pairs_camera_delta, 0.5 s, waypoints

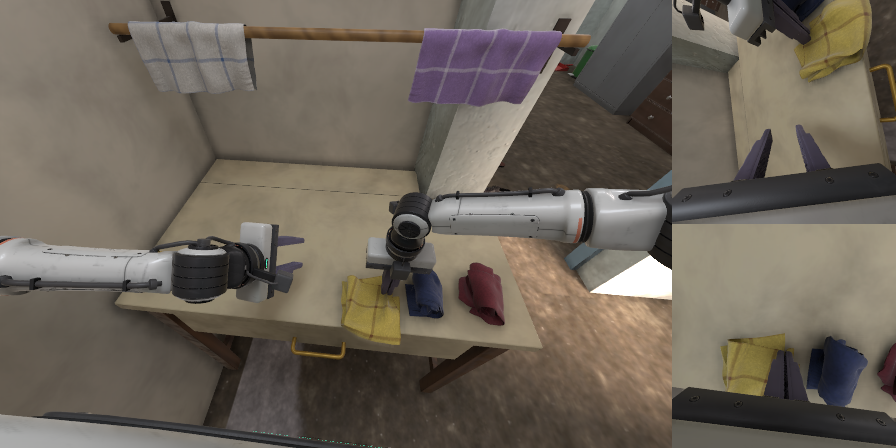R 124 156 613, -2 66 75, 99 9 -6, 2. L -89 65 569, 32 1 95, -8 100 2, 44. Base. Head 6 49. Camera 1358, 0 -66 -75

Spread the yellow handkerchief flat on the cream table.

R: position x=-1 y=-4 z=-3 grip=+3 | L: position x=+0 y=+0 z=+0 | base forward=+0 left=+0 turn_left=+0.0
